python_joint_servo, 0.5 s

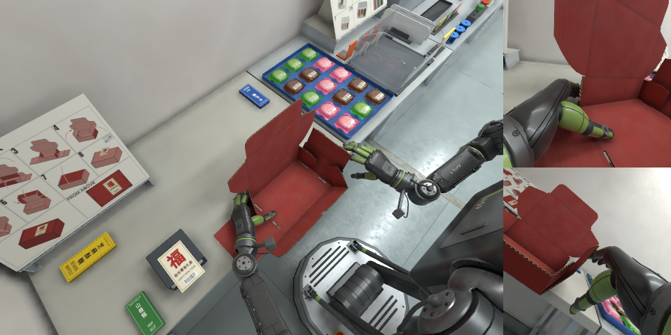R joints 20 47 -86 125 -69 -70 97, 366 -91 864, 76 15 -63, 60 19 78, 96, tips 15 -12 123, 21 107 124, 4 106 125, -12 107 121, -27 101 104. L joints 1 41 -21 86 131 -26 -46, 470 204 796, 22 -81 -55, -94 -2 -34, 92, tips 37 8 123, 18 -107 124, 4 -91 126, -12 -107 122, -28 -105 102. Torso joints 435. Base. Camera 249 422 1597, 37 -31 -87, -64 -77 0
right.servo_j([0.341, 0.818, -1.509, 2.184, -1.207, -1.216, 1.690])
right.gripper.move(0.096)
right.move_thumb(0.015, -0.012, 0.123)
right.move_index(0.021, 0.107, 0.124)
right.move_middle(0.004, 0.106, 0.125)
right.move_ring(-0.012, 0.107, 0.121)
right.move_little(-0.027, 0.101, 0.104)
left.servo_j([0.018, 0.718, -0.374, 1.506, 2.289, -0.452, -0.803])
left.gripper.move(0.092)
left.move_thumb(0.037, 0.008, 0.123)
left.move_index(0.018, -0.107, 0.124)
left.move_middle(0.004, -0.091, 0.126)
left.move_ring(-0.012, -0.107, 0.122)
left.move_little(-0.028, -0.105, 0.102)
torso.move(0.435)
base.move(0.000, 0.000, 0.000)

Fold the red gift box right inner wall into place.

right.servo_j([0.234, 0.522, -1.490, 2.178, -1.205, -1.523, 1.495])
right.move_ring(-0.012, 0.107, 0.122)
right.move_little(-0.028, 0.104, 0.102)
left.servo_j([-0.005, 0.657, -0.330, 1.474, 2.278, -0.474, -0.915])
left.gripper.move(0.077)
left.move_thumb(0.001, 0.004, 0.122)
left.move_index(0.019, -0.104, 0.125)
left.move_ring(-0.012, -0.106, 0.122)
left.move_little(-0.028, -0.104, 0.102)
